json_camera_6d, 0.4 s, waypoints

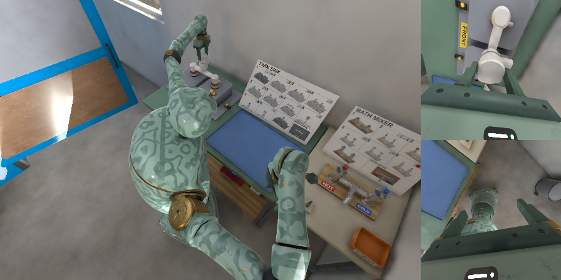R 218 179 702, 3 56 83, 10 82 -56, 110. L -48 -547 1306, 3 57 82, 63 -65 42, 57. Base. Camera 1067, -3 -56 -83
{"right": {"position": [0.218, 0.179, 0.702], "rotation": [0.994, -0.100, 0.038, 0.104, 0.821, -0.562], "gripper": 0.110}, "left": {"position": [-0.048, -0.547, 1.306], "rotation": [-0.773, -0.508, 0.381, 0.634, -0.650, 0.420], "gripper": 0.057}, "base": [0.000, 0.000, 0.000]}

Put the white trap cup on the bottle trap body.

{"right": {"position": [0.218, 0.179, 0.702], "rotation": [0.994, -0.101, 0.037, 0.104, 0.821, -0.562], "gripper": 0.110}, "left": {"position": [-0.048, -0.540, 1.315], "rotation": [-0.768, -0.514, 0.383, 0.640, -0.646, 0.416], "gripper": 0.048}, "base": [0.000, 0.000, 0.000]}
